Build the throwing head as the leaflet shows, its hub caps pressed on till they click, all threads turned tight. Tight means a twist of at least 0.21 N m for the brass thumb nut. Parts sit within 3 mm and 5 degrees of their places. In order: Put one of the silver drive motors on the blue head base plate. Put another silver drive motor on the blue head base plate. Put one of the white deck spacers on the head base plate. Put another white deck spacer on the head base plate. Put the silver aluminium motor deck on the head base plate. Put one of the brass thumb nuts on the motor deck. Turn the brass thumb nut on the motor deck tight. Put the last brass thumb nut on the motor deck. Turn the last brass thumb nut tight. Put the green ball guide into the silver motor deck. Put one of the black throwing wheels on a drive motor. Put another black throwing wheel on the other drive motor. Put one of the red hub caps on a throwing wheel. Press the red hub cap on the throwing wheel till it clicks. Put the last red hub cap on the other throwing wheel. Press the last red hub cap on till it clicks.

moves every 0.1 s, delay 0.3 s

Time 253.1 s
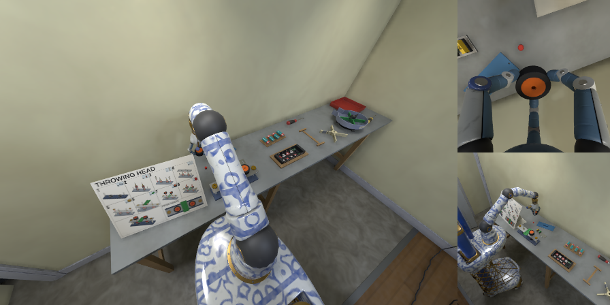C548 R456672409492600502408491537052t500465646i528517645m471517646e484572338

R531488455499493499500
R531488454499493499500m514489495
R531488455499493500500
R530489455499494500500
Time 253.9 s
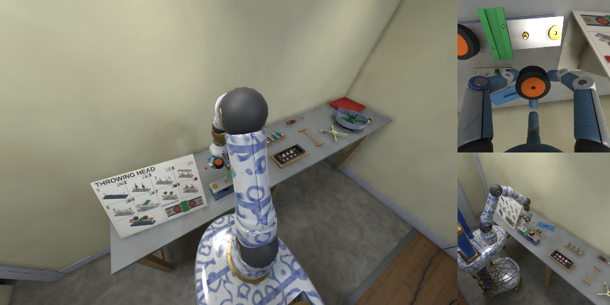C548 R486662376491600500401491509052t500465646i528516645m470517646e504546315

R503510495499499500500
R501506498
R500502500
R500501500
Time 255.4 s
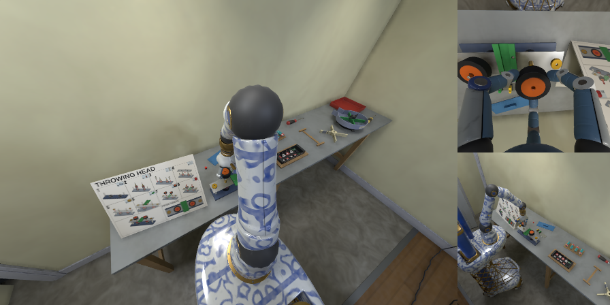C548 R493665364492600499400492502052t500465646i528516645m470517646e508543310

R500505499
R500505500
R500505500
R500505500
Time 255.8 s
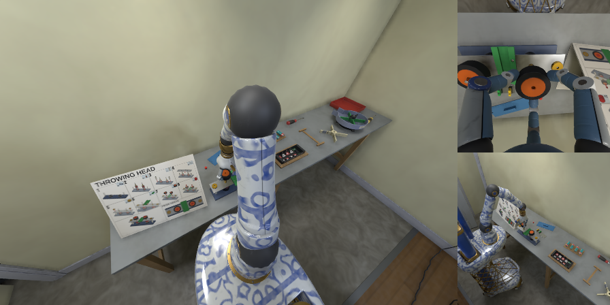C548 R493667364493600498400493503052t500465646i528516645m470517646e507544311

R500505500
R500505500
R500505500
R500505500
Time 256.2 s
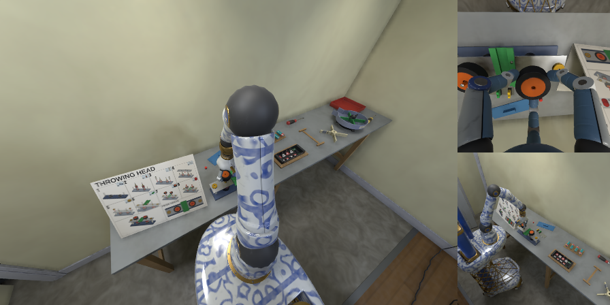C548 R493670363493600498400493503052t500465646i528516645m470517646e507544313

R501506500
R501505500
R500505500
R500505500
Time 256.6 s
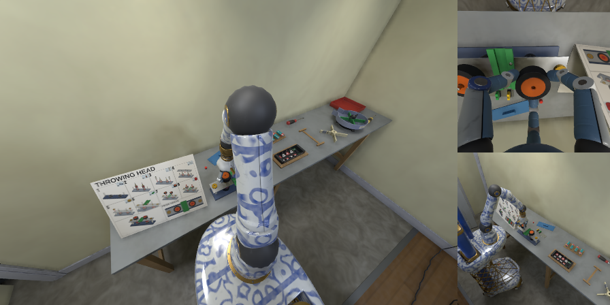C548 R493672363493600498400493503052t500465646i528516645m470517646e506545315

R500505500
R500505500
R500503500
hold
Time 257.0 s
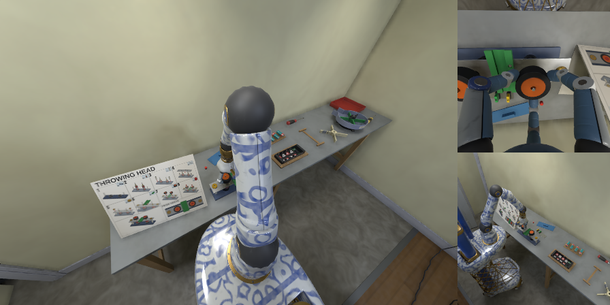C548 R493675363493600498400493503052t500465646i528516645m470517646e506546317

R500500500
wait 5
Rt500507498i492495498m509494497
Rt500501500i499499500m502499500
Rt500499500i501500500m499500500
Rt500499500i501501500m499501500
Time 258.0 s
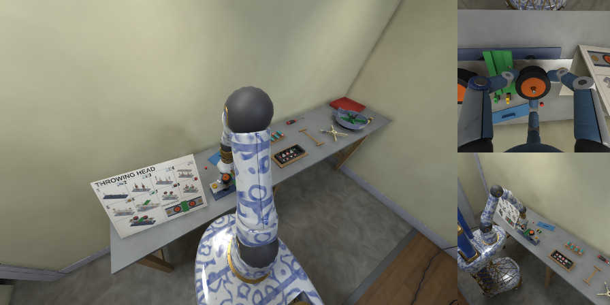C548 R493676363493600498400493503052t500465646i528516645m470517646e506547318

Rt500498500i501501500m498501500
Rt500498500i502501500m498501500
Rt500496500i505503500m496502500
hold
Ri504502500m497502500
hold
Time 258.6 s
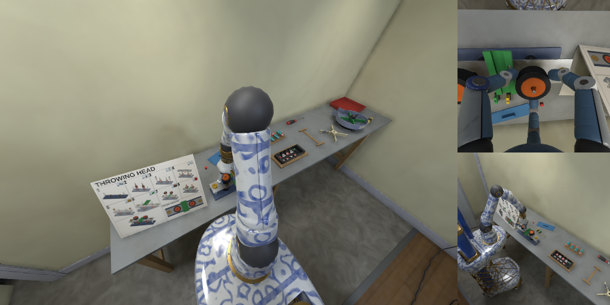C548 R493676363493600498400493503058t500462646i531518646m468519646e506547318

Rt500498501i502501501m498501501
R500499500i502501501
R500496500t500499500
R500492500
R500485500
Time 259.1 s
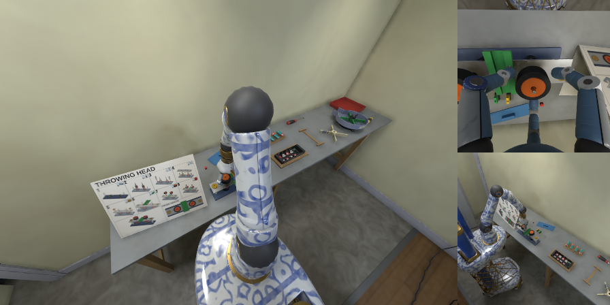C548 R493676363493600498400493503068t500458647i536521646m464521647e506547318

R500477500
R499474502t500504500i496498500m504498500
R497480508t500510500i491495500m509495500
R493491516500500499500t500512500i489494500m511494500
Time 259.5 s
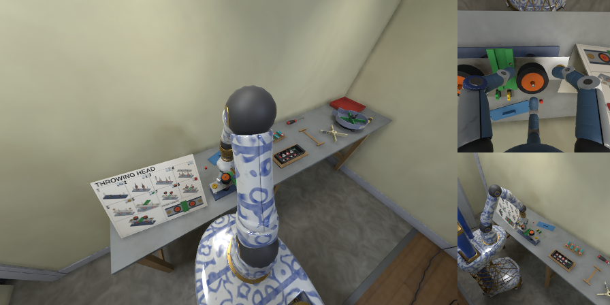C548 R493671363493600498400493503069t500457646i537521647m463521647e506545315

R489503526500500498500t500505500i496498499m504498499
R484512533501500497500t500505499i493496498m507496498
R478518537501500497500t500503500i497498500m504498500
R472520537501500498500t500503499i497498499m504498499
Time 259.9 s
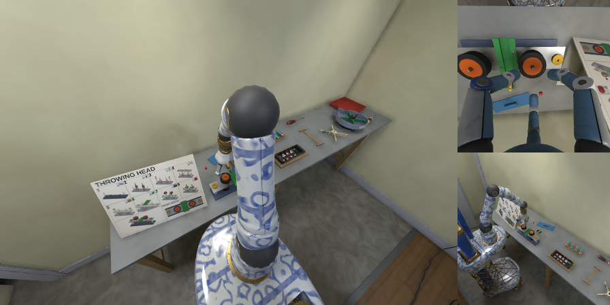C548 R491664369494600498400494502049t500468647i528517647m472517647e507544311

R467520535501500498500t500500501i501500501m499500501
R464520533t500501500i499499500m501499500
R462521531t500506499i492496498m508495498
R464524527502500500500t500501500i499500500m501500500
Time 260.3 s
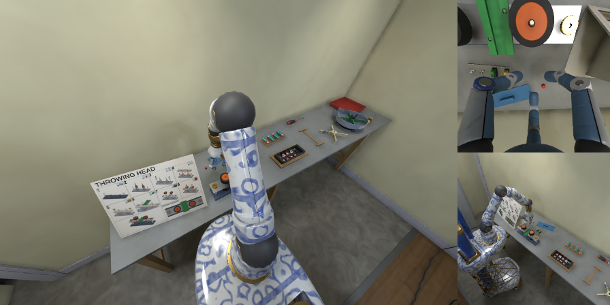C548 R481672385498600498400498503041t500471646i525514646m476514646e499553325

R471529521m498501501
R480530515501500500500t500498501
R489526508
R496519503
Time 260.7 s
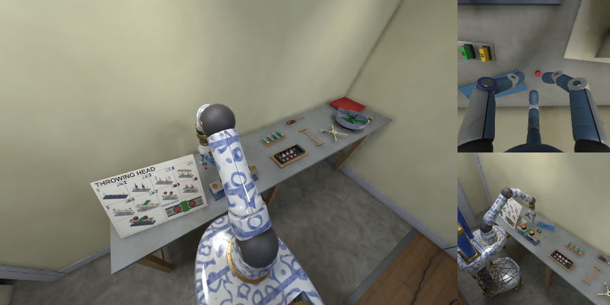C548 R466682397500600499400500502035t500473646i522513645m479512646e489567337

R499511501
R500506500
hold
hold
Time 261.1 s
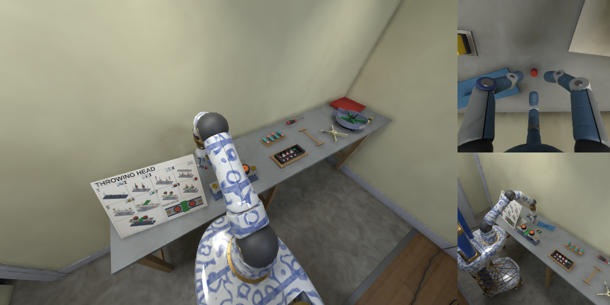C548 R462693401500600499400500502040t500472647i524514646m476514647e484577342

hold
R500505500
R499511500t500503500i499499501m503498500
R499516500500501499500t500505500i497498501m505497500
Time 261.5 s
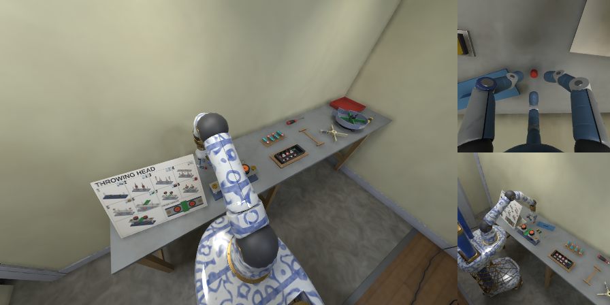C548 R462694401500600500400500502040t500472647i524514646m476514647e484578343

R500518499t500505500i496498500
R500514500501500500500t500502499i498498499m502499499
R500507500t500505498i493496497m506496497
R500502500t500501499i498499499m502499499
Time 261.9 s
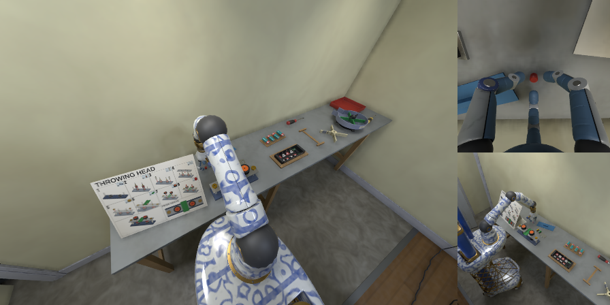C548 R461699401501600499400501503034t500476647i522513647m479512647e483580344

Rt500504499i495497498m505497498
R500500500t500499501i501501501m499501501
Rt500502502i499499502m501499502
Rt500502501i499499502m501500502
Rt500504501i497498501m503498501
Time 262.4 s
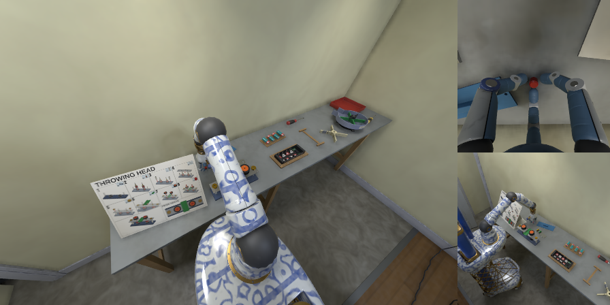C548 R461702401500600500400500503022t500480645i517510645m484509645e483583345

Rt500505500i495497500m505498500
Rt500505500i495497500m505497500
Rt500506500i495497500m505497500
Rt500501499i498499499m502499499
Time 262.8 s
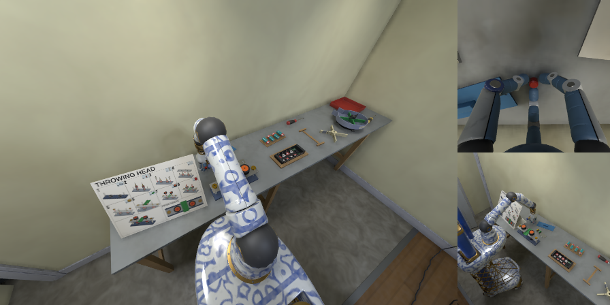C548 R461702401500600500400500503019t500483647i516509647m485508647e483583345

Rt500504497i494497496m506497496
Rt500507496i490494494m510494494
Rt500508496i490494494m510494494
Ri490495495
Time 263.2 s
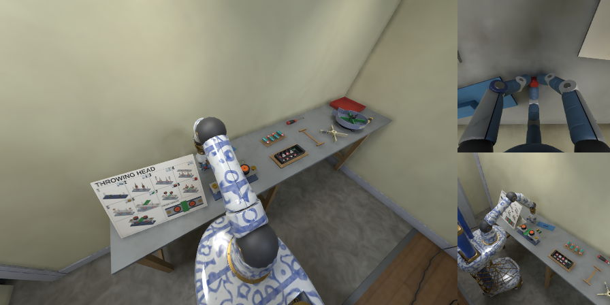C548 R461702401500600500400500503013t500486647i513507647m488507647e483583345

hold
hold
R500494500
R500486500
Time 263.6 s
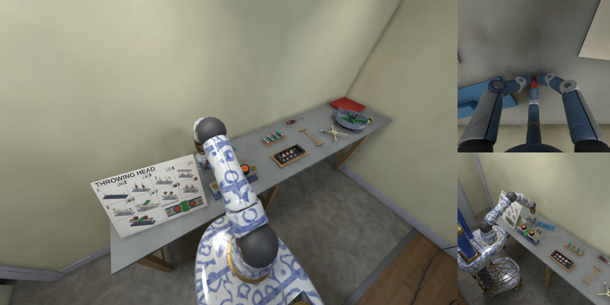C548 R461702401500600500400500503011t500487646i512507646m489507646e483583345

R503475499
R507465497e505477488
R515458493e510470484
R524457489e517466481
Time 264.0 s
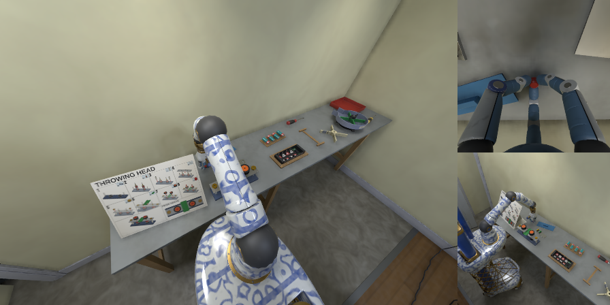C548 R461698401500600501400500503011t500487646i512507646m489507646e483581344

R536464487e522467481
R543472484
R547477483
R549480482
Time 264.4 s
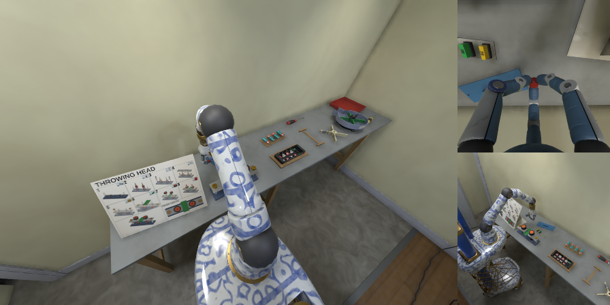C548 R468682398500600501400500503011t500487646i512507646m489507646e488568337

R549481482
R549481482
R548481482
R546481482
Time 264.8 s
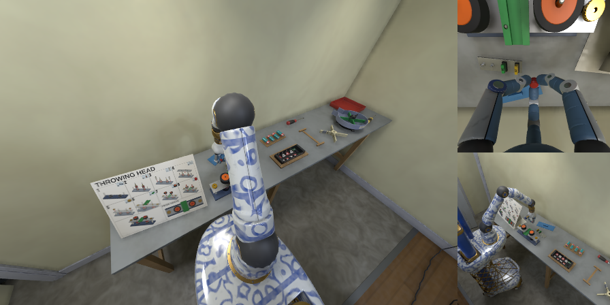C548 R490670389500600501400500503011t500487646i512507646m489507646e499555328

R541485484
R534490487
R523499492
R513508496
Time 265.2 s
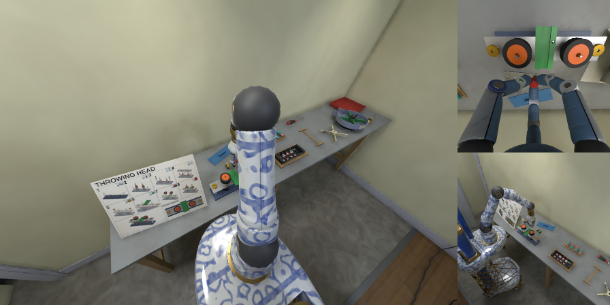C548 R511662381500600501400500503011t500487646i512507646m489507646e510547319

R506510499
R502506500
R500503500
hold
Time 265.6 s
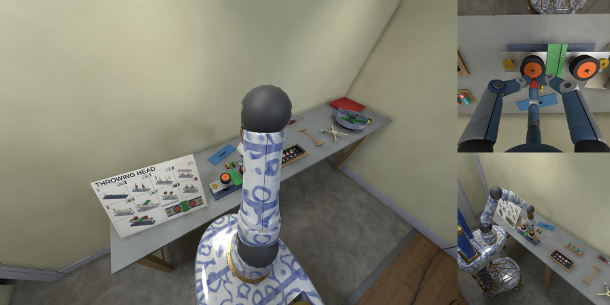C548 R520663378500600500400500503011t500487646i512507646m489507646e514546316

hold
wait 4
R500501500
R500503499
R500505499
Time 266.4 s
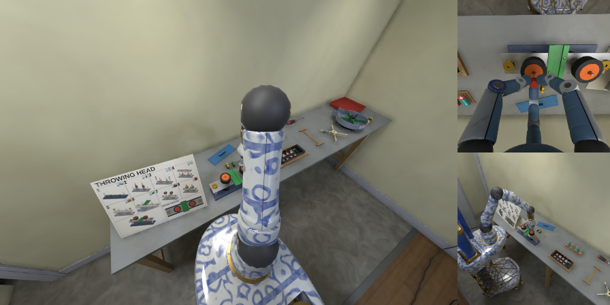C548 R520664378500600500400500503011t500487646i512507646m489507646e514546317

R501506500
R501505500
R501505500
R500505499
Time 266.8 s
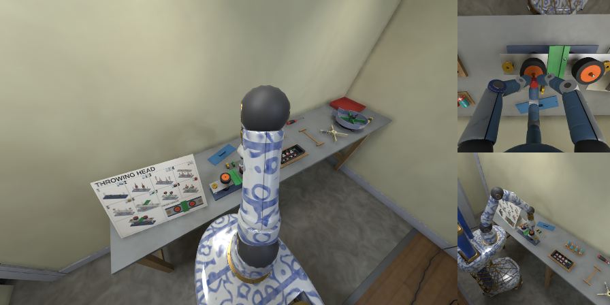C548 R520666378500600500400500503011t500487646i512507646m489507646e514547318

R500505500
R500506500
R500506500
R500505500
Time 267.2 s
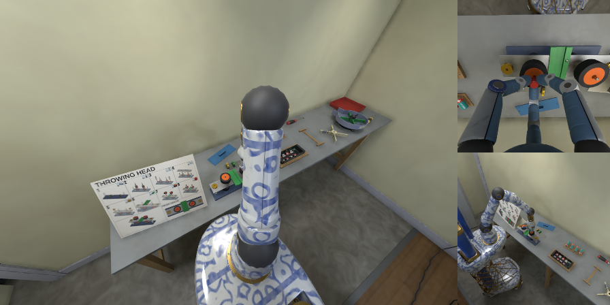C548 R520668378500600500400500503011t500487646i512507646m489507646e514547319

R500505500
R500503500
hold
hold
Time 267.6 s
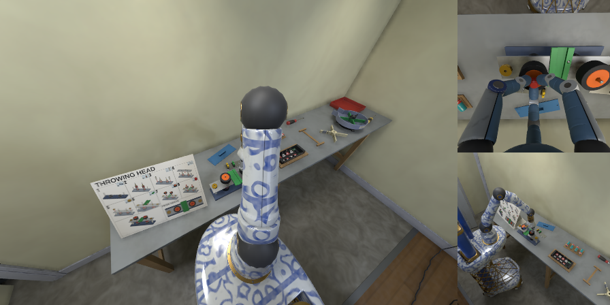C548 R520670378500600500400500503011t500487646i512507646m489507646e514548321

Rt500504498i494498497m505497497
Rt500501500i499500500m501500500
Rt500499500i501500500m499500500
Rt500498500i501501500m499501500
Rt500498500i502501500m498501500
Rt500498500i502501500
Ri502501500
hold
R500497500
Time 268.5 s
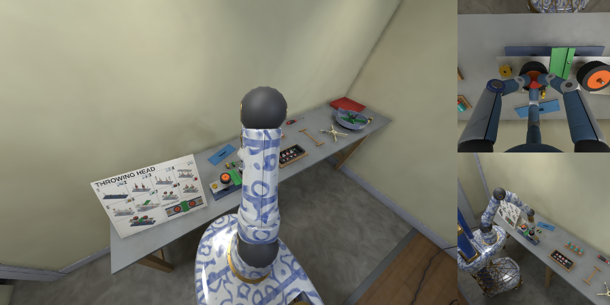C548 R520671378500600500400500503015t500484646i514508646m487508646e514549322

R500489499
R500486499t500504500i496498500m504498500
R500491500
Rt500504500i496498500m504497500
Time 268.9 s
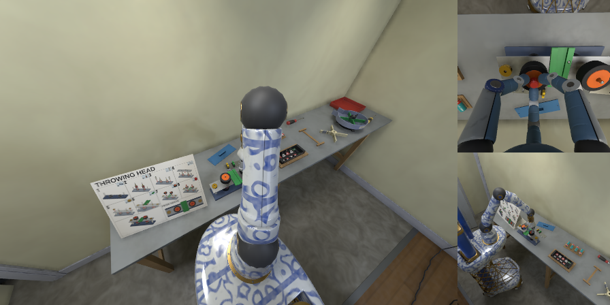C548 R520670378500600500400500503018t500483646i516509646m486508647e514549321

Rt500504500i496498500m504497500
Rt500504500i496498500m504497500
Rt500504500i496498500m505497500
R500501500t500504500i495497500m505497500
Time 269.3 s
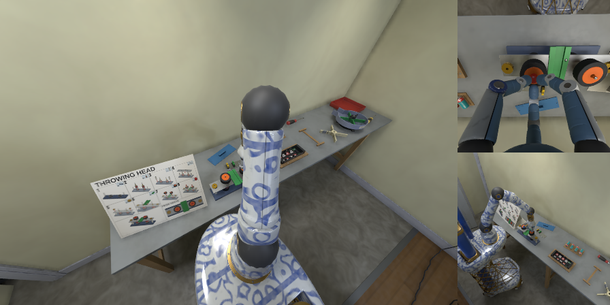C548 R520667378500600500400500503009t500488646i512507647m490506647e514547319

R500502500t500505500i495497500
R500502500t500502499i496498498m505497497
R500504499t500503498i496498497m506497496
R500505499
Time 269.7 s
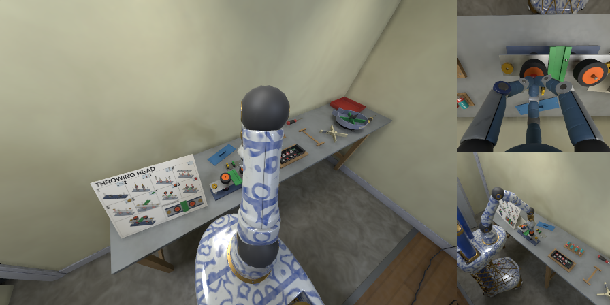C548 R520667378500600500400500503001t500492647i508504647m493504648e514547319

R501506499t500505497i493496495m509495494
R501508499t500506497i491495495m511494494
R501509499t500506496i490494494m512493493
R501511500t500507496m513493492
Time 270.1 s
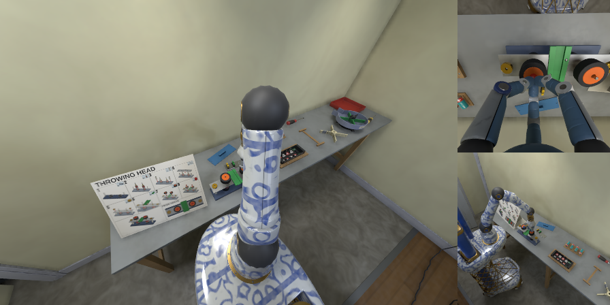C548 R520667378500600501400500503001t500492647i508504647m493504648e514547319

R501512500t500508496i488493493m514492492
R501512500t500509496i487492492m515491491
R501512499t500510495i486492492m516491490
Ri485491491m517490489
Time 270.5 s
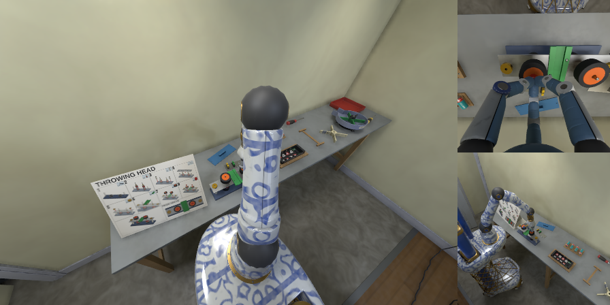C548 R520668378500600501400500503001t500493646i508505646m493504647e514548320

Rt500511494i484490490m518490488
Rt500512493i483490489m519489487
R501509499t500511494i484490490m518490488
R501504499t500506497i490494494m511494493
R501498499t500499500i498498499m502499498
R501493499t500497501i501500500m498501499
R499486500i502501501
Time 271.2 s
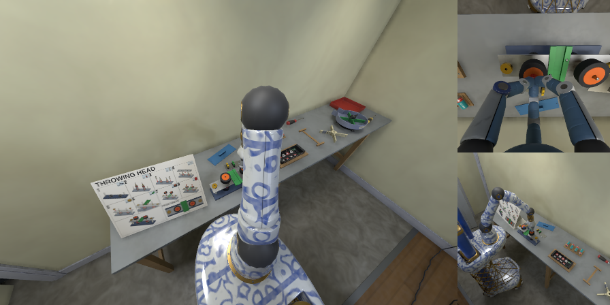C548 R520668378500600501400500503000t500493646i508505646m493504647e514548320

R494479502500498500500
R485481505500495500500t500495500i505503500m495503500
R473490509500492500500t500489500i509505500m491505500
R462497514500489500500t500485500i513508500m487508500
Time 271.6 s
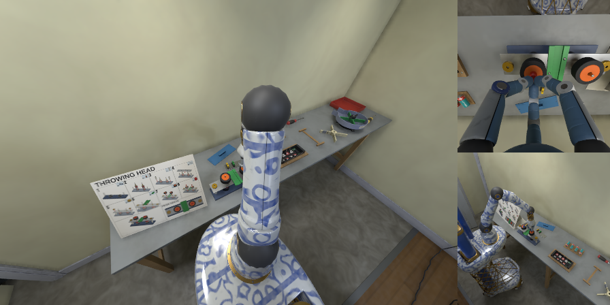C548 R519663378500600500400500503003t500490646i508505646m491505646e514546318

R454501516500486500500t500487500i512507500m488507500
R450502517500484500500
R448502518500484501500
R448502518500485501500
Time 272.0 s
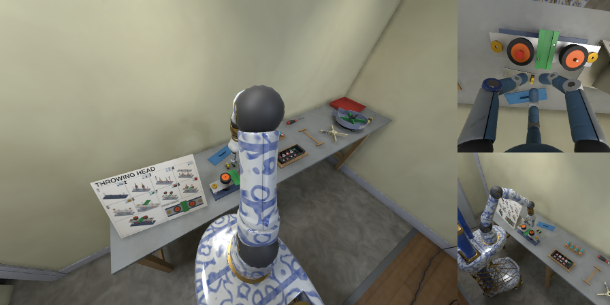C548 R506659383501600500401501489027t500477647i518511646m482511646e511546317

R449502517500484500500
R449502518501484500500e477517516
R448502518501484501500e476519516
R448502518500484501500
